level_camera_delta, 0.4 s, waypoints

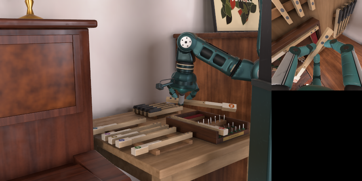R 169 242 1147, 4 75 66, 21 -65 73, 28, tips 0 -10 153, 25 14 153, -25 14 153. Base. Camera 371, 0 17 98, 100 2 0

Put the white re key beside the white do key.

R517515521453565521485t500513493i495497498m505497498 B500500500
